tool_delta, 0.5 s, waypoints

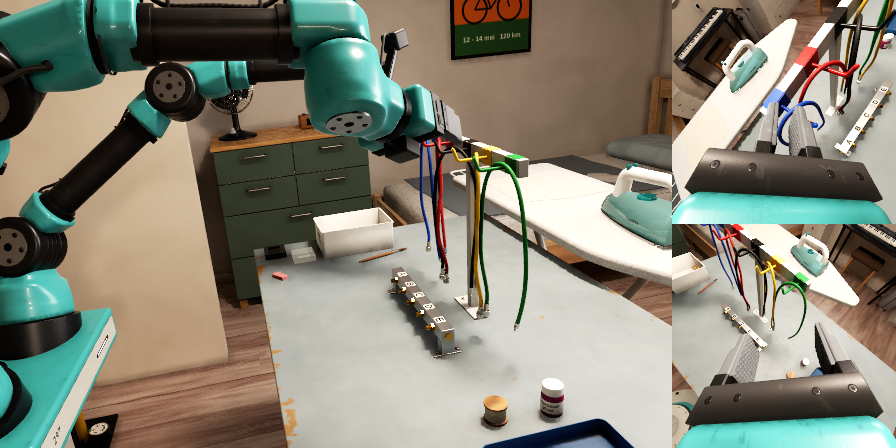R 111 137 720, 57 44 69, 82 -31 -47, 70. L 158 188 1188, 79 45 -41, -60 51 -61, 17. Camera 1370, -3 33 94, 100 9 0

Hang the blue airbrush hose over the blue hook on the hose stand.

R500500500 L502501488499500499500
